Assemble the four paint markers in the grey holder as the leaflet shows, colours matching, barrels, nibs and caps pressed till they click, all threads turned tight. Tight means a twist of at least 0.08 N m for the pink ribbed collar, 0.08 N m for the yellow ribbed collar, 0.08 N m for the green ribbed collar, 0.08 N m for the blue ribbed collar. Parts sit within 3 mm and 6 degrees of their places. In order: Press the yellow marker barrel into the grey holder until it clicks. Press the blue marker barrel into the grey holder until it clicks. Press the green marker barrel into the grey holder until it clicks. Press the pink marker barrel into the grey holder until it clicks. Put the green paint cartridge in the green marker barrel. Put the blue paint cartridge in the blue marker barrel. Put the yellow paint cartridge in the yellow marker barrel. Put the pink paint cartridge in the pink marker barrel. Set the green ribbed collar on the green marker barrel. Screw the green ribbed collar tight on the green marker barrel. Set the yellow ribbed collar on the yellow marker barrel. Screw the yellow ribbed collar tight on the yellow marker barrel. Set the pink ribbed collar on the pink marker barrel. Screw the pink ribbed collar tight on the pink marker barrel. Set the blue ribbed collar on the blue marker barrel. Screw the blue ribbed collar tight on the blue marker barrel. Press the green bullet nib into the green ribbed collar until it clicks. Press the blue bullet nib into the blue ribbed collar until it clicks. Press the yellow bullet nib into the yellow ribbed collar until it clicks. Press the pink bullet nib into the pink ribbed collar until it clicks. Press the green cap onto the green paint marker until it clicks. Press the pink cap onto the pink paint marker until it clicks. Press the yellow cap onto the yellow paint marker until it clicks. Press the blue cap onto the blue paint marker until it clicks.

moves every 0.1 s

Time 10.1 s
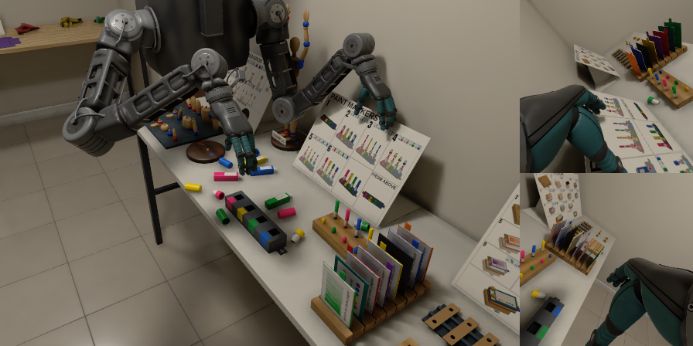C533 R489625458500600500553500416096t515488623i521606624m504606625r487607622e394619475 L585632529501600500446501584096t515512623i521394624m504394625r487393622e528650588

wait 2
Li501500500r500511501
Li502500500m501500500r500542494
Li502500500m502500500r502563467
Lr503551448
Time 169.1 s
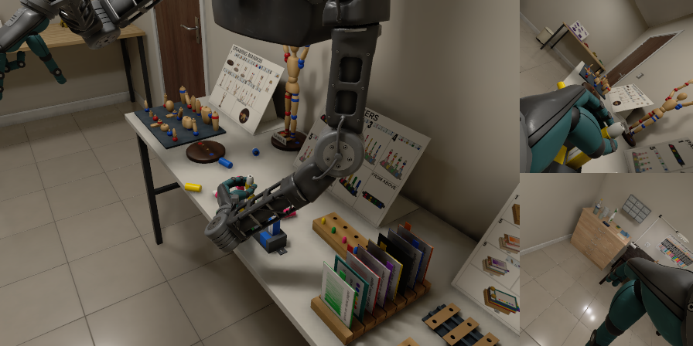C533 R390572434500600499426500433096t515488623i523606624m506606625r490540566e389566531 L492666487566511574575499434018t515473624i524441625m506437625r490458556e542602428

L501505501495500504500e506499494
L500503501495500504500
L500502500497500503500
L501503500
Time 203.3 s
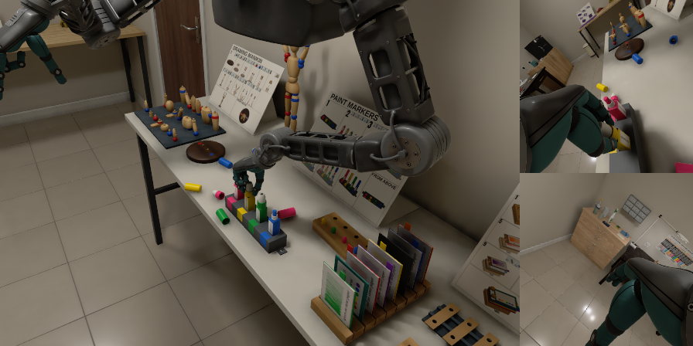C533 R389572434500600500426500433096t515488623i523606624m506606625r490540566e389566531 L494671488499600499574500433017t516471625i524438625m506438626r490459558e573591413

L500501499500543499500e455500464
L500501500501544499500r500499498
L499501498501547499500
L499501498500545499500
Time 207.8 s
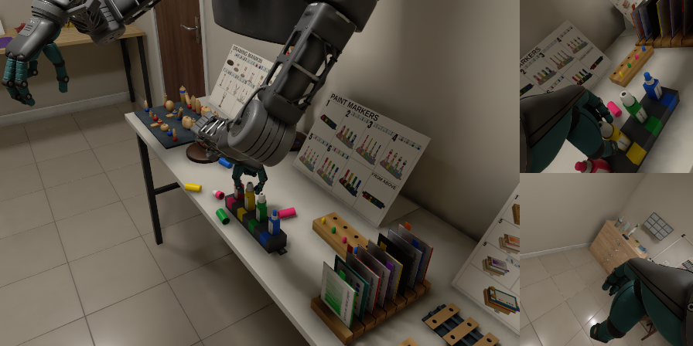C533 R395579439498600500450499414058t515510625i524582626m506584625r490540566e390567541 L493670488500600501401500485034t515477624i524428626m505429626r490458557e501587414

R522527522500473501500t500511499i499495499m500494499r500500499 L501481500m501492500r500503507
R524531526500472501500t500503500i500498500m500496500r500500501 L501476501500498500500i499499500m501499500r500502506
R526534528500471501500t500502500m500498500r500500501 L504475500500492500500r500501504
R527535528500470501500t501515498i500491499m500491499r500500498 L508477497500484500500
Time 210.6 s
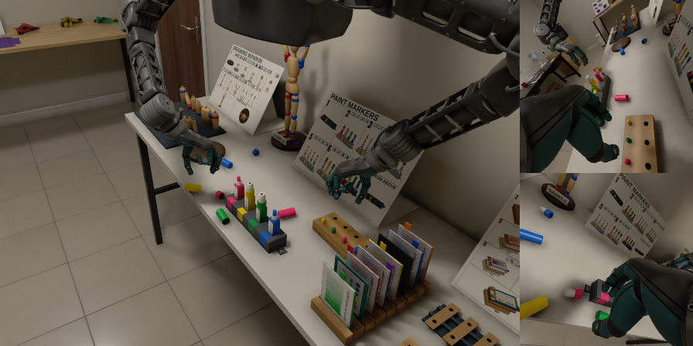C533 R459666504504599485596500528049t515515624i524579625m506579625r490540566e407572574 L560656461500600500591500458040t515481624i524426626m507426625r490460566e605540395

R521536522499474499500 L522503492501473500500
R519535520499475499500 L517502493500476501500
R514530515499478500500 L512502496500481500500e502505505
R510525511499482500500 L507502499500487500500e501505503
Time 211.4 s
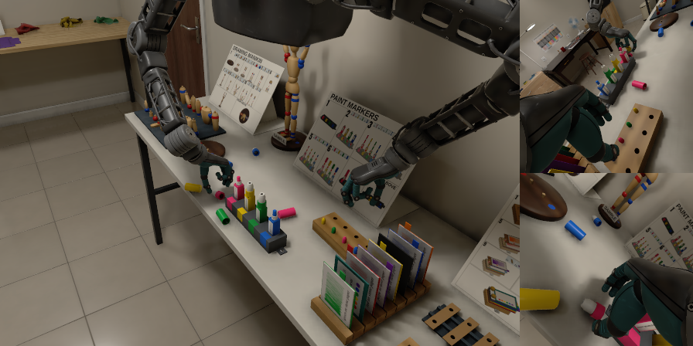C533 R468686513512598487573501568049t515515624i524579625m506579625r490540566e414584563 L567657458500600500600500495040t515481624i524426626m507426625r490460566e607542397

hold
hold
hold
R500504499t500506500i500495500m500495500
R500508499
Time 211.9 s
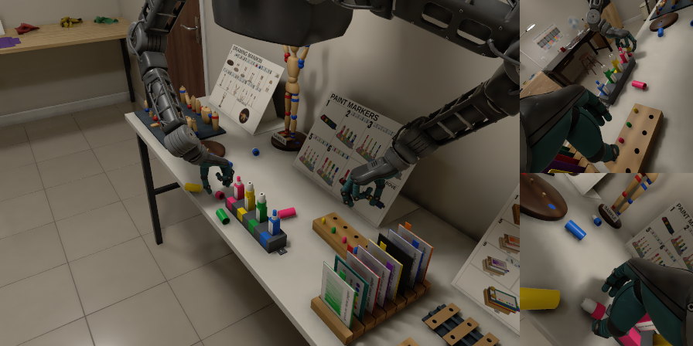C533 R468687513512598487574501568047t515516624i524578625m506578625r490540566e414585562 L567657458500600500600500495040t515481624i524426626m507426625r490460566e607542397

R501511500i500495500m500495500
R501513500t500504500i500495500m500495500
R501512500t500504500i500495500m500495500
R500509500501500500500i500495500m500495500
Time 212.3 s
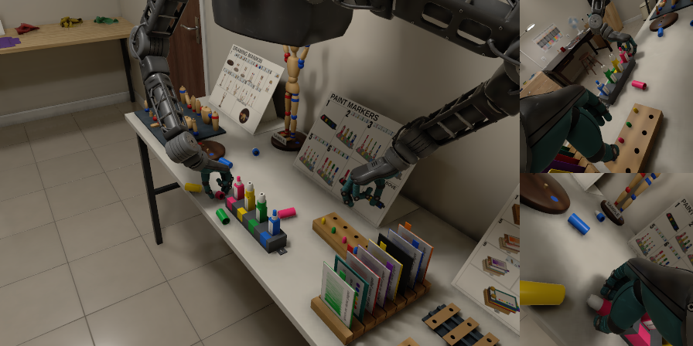C533 R468692513512598487574501568034t515522624i524571625m506571625r490540566e416587560 L567657458500600500600500494040t515481624i524426626m507426625r490460566e607542397

R500505500t500504500i500495500m500495500
Rt500504500i500495500m500495500
Rt500504500i500495500m500495500
Rt500504500i500495500m500495500
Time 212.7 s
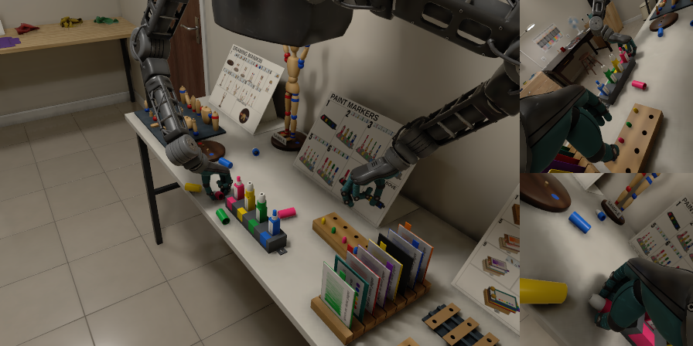C533 R468693513512599487574500568024t516526624i524565625m506565625r490540566e416587560 L567657458500600500600500494040t515481624i524426626m507426625r490460566e607542397

Rt499502500i500495500m500498500
Rt499499500i500495500m500501500
Ri500497500
R500499500t501509498i500498499m500496498r500500499
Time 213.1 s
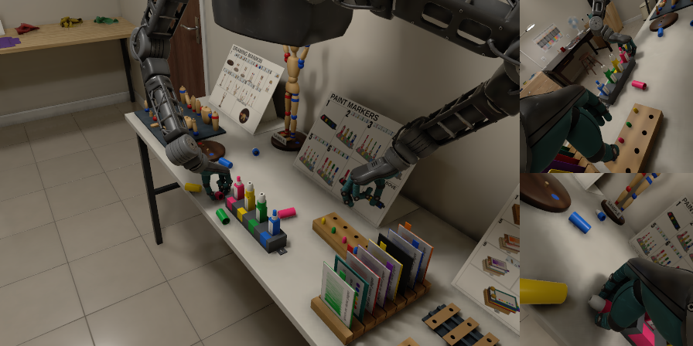C533 R468693513512599487574500568022t515525625i524560626m506565626r490540566e416587560 L567657458500600500600500494040t515481624i524426626m507426625r490460566e607542397

R500494500t502517496i499496498m500492497r500500497
R500487500500501500500t502520494i499493497m500491497
R500480500502503502500t502518495m500491497r500500497
R501474499504505504500r500500497
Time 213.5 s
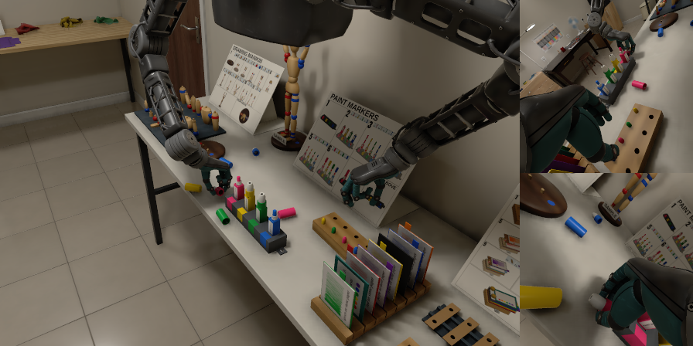C533 R468689513511599488574500567018t515529624i524561625m506564625r490540563e415585562 L567657458500600500600500494040t515481624i524426626m507426625r490460566e607542397

R503470496508510506500i498492497
R506467494512515508500r500500497
R508465492517519510500
R510465491521523511500r500501497
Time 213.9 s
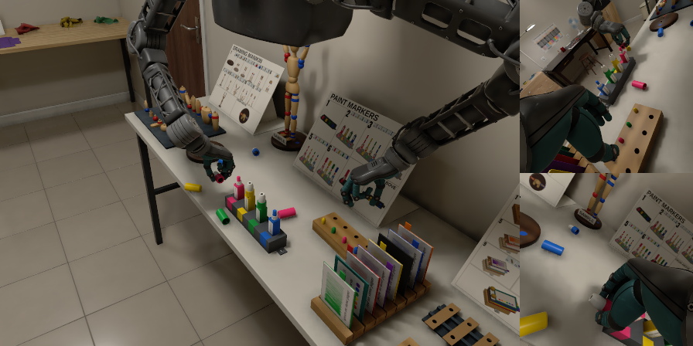C533 R470674512498600505587499549018t515528624i523561625m507563625r490540559e414584563 L567657458500600500600500494040t515481624i524426626m507426625r490460566e607542397

R510468489524525510500
R511472488527527508500
R510475487529528506500i499493498r500501498
R509478488529528503500
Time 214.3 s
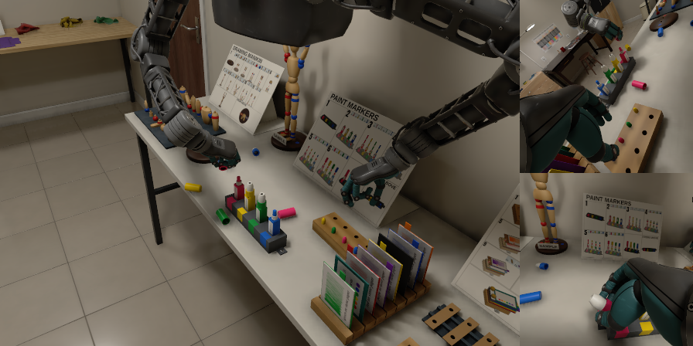C533 R474660508496589545599499510018t516528624i523561625m507563625r490542557e417589557 L567657458500600500600500494040t515481624i524426626m507426625r490460566e607542397

R508482489530528499500
R508485489530529496500
R507489488529529493500
R506494490529529489500
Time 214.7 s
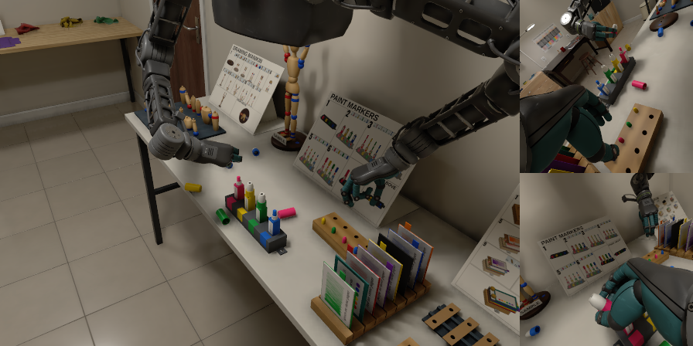C533 R479652504527560575594498467018t516528624i523561625m507563625r490542556e422592554 L567657458500600500600500494040t515481624i524426626m507426625r490460566e607542397

R506500492528529486500
R507505494525529484500
R506512496521526484500
R504518497517522485500
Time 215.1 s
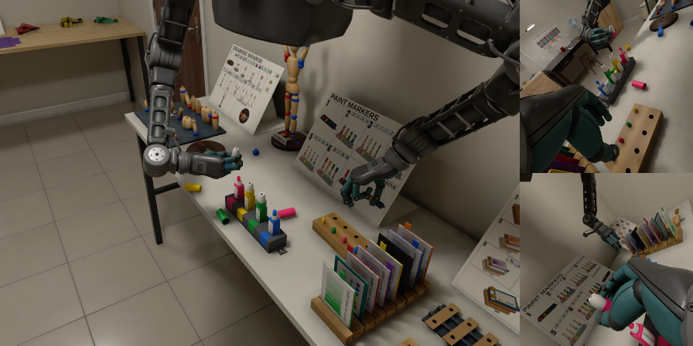C533 R483652501569519570572498430018t516528624i523561625m507563625r490542556e429595556 L567657458500600500600500494040t515481624i524426626m507426625r490460566e607542397

R503522498511517488500
R502523499507512491500
R501520500504506495500
R500514500501502498500
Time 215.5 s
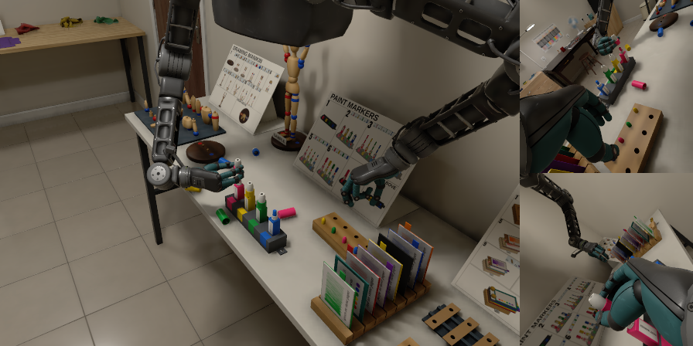C533 R484661500582499557557499418018t516528624i523561625m507563625r490542556e436599551 L567657458500600500600500494040t515481624i524426626m507426625r490460566e607542397

R500507500
R500503501500500501500
hold
R500500500
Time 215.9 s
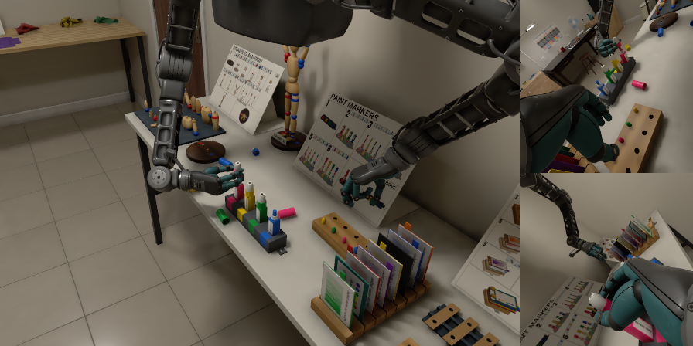C533 R484663500583499556556499417018t516528624i523561625m507563625r490542556e436599550 L567657458500600500600500494040t515481624i524426626m507426625r490460566e607542397

hold
R501501500499500500500
R501502501498500500500
R501502501497500500500
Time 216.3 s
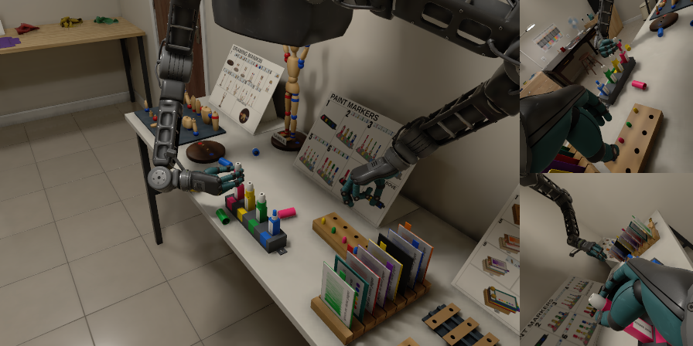C533 R485663500583500556556497417018t516528624i523561625m507563625r490542556e437599550 L567657458500600500600500494040t515481624i524426626m507426625r490460566e607542397

R501502500497500501500
R501504501496500504500
R501505501495500506500
R501506501495500506500e495497506
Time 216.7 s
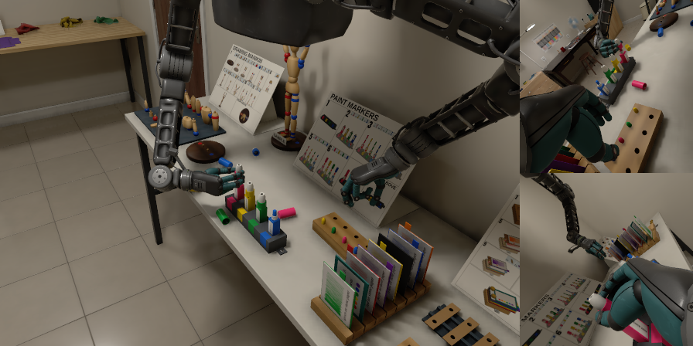C533 R485665500582508556557495418018t516528624i523561625m507563625r490542556e437599551 L567657458500600500600500494040t515481624i524426626m507426625r490460566e607542397

R501507501496500506500
R500505501496500506500
R501502501497501505500
R501502500498501503500
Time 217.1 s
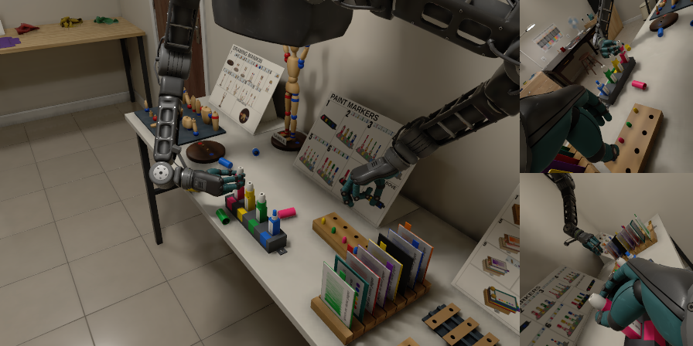C533 R485668500582518555556495418018t516528624i523561625m507563625r490542556e435598554 L567657458500600500600500494040t515481624i524426626m507426625r490460566e607542397

R500503500
R500502499
R499501499m499490496r500501500
R498501499
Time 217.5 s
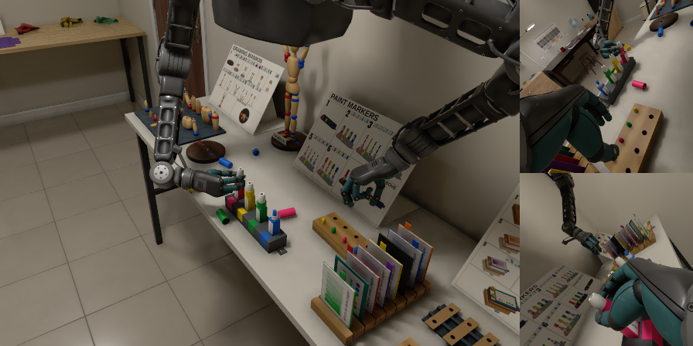C533 R485669500582519555556495417018t516529624i523561625m507563625r490542556e435598554 L567657458500600500600500494040t515481624i524426626m507426625r490460566e607542397

R497501498501500499500
R497502498503499496500
R498502499505499493500
R499502500506500492500
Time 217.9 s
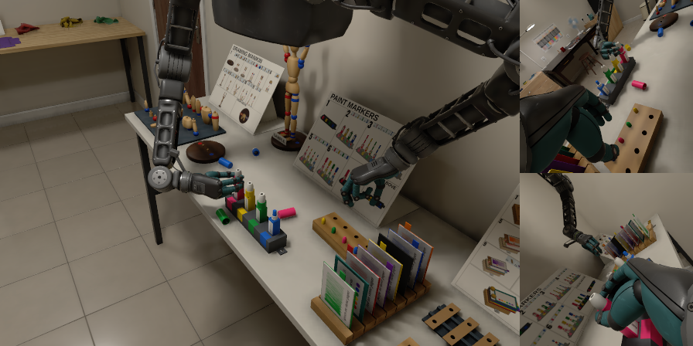C533 R484669500582512556557495418018t516529624i523561625m506563625r490543556e436599549 L567657458500600500600500494040t515481624i524426626m507426625r490460566e607542397

R500502500506500492500
R501502500504500495500
R501501501
hold
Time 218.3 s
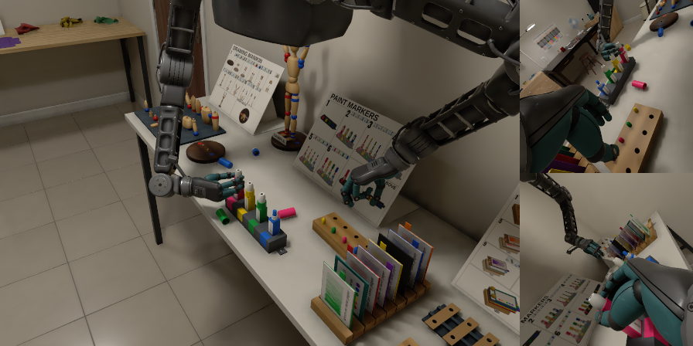C533 R485669500583502556556496417018t516529624i523561625m506563625r490543556e438601544 L567657458500600500600500494040t515481624i524426626m507426625r490460566e607542397

hold
hold
Rt500509498i500497499m500495498 L497499502500497500500t500503500i500497500m500497500
R500500500t500501500i500500501m500499500 L492499504501494500500
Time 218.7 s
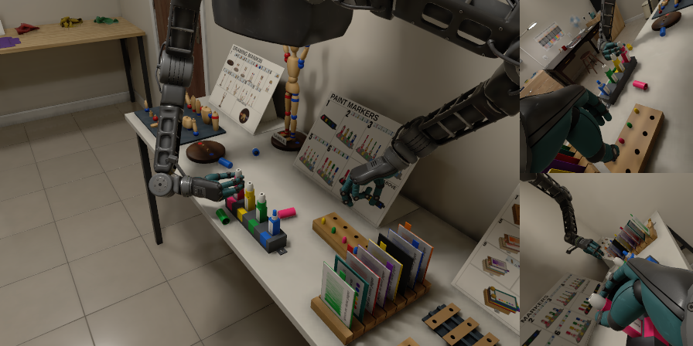C533 R485669500583502556556496417019t516528624i524561625m506564625r490543556e438601544 L566657459500600500600500498043t514482624i524424626m507424625r490460566e607542398

Rt500498500i500502500m500502500 L485498508501492500500
R499500499t500496500i500504500m500504500 L478496512500490500500
R495500496t500490499i500512499m500510499r500499502 L471495516500487500500
R489500493i500512500m500510500r500498506 L464494519500485500500
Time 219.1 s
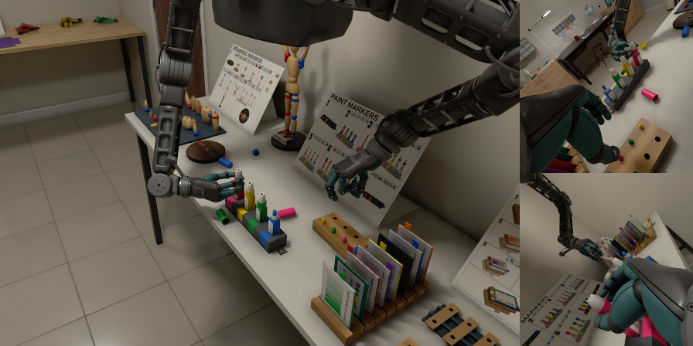C533 R483669499583502556556496417034t516521624i524570625m506571625r490542557e438601544 L555656464500600501599500515046t514484624i524423626m507423625r490460566e609547404

R483499489499500501500t499495500i500508500m500506500r500497507 L457493521499484500500
R479498489498501503500t499500500r500498506 L453493524500483500500
R479496495495501507500r500500504 L450493526500482500500
R481495504492501512500t500501500r500500503 L449493527500482500500
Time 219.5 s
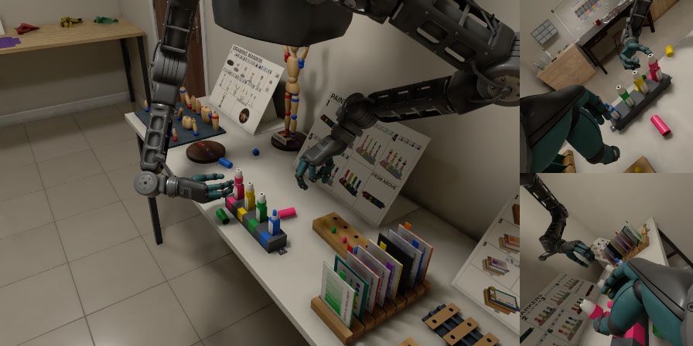C533 R475668495583512555556495417040t515519624i524574625m506575625r490540564e434599543 L534652475500600500592500540046t514484624i524423626m507423625r490460566e612559422

R486493518490502517500 L449494528500482500500
R490491527488503520500e482476561 L449495527500482500500
R495489538486503522500e484466567 L448496528500482500500
R499488544485503523500e488457569 L448496527500482500500e469528561
